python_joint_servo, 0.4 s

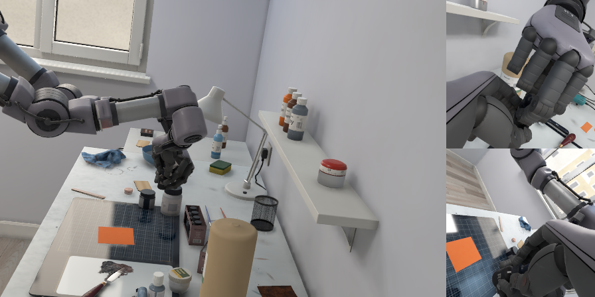R joints 57 -14 48 45 -105 -101, 614 17 263, 12 30 -95, -52 83 20, 11, tips 14 35 123, 22 59 125, 5 63 125, -11 40 59, -27 38 54. L joints 47 -5 54 54 -88 -13, 614 22 233, -48 -59 -65, -78 63 0, 18, tips 13 -31 124, 22 -63 125, 5 -65 125, -12 -43 56, -28 -40 51. Torso joints 700. Base. Camera 585 -1392 767, 12 95 -29, 99 -8 15
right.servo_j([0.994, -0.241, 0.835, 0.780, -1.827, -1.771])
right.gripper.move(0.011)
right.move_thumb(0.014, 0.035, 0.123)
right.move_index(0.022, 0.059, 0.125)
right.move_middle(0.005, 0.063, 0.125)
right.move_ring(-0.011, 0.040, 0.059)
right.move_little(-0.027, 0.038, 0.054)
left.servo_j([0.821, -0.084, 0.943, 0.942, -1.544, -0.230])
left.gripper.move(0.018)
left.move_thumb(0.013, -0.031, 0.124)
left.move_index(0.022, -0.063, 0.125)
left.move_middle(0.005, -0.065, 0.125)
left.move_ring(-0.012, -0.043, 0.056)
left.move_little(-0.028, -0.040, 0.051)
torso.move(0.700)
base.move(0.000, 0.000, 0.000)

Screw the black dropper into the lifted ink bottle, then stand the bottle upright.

right.servo_j([0.982, -0.209, 0.857, 0.754, -1.627, -1.601])
right.gripper.move(0.000)
right.move_thumb(0.020, 0.067, 0.108)
right.move_index(0.020, 0.042, 0.118)
right.move_middle(0.005, 0.043, 0.116)
right.move_ring(-0.012, 0.042, 0.056)
right.move_little(-0.027, 0.039, 0.052)
left.servo_j([0.750, -0.131, 1.051, 0.806, -1.304, -0.014])
left.gripper.move(0.004)
left.move_thumb(0.021, -0.070, 0.105)
left.move_index(0.020, -0.042, 0.116)
left.move_middle(0.005, -0.044, 0.115)
left.move_ring(-0.012, -0.042, 0.056)
left.move_little(-0.028, -0.041, 0.051)
